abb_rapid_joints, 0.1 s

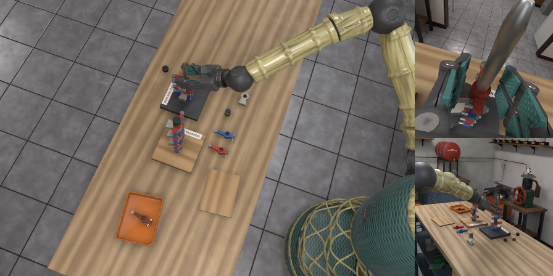R joints 133 34 40 99 -127 -38 -90, 969 -217 169, 87 -1 -50, -1 -100 0, 47. Torso joints 483. Camera 689 436 1364, 9 -36 -93, -94 -35 4
MoveAbsJ [133.1,34.0,40.3,98.6,-126.7,-38.4,-89.9], vmax, fine, tool0;
g_MoveTo 47.0;
Set_torso [482.5];

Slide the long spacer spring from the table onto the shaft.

MoveAbsJ [134.5,34.4,40.0,100.1,-126.2,-38.9,-90.0], vmax, fine, tool0;
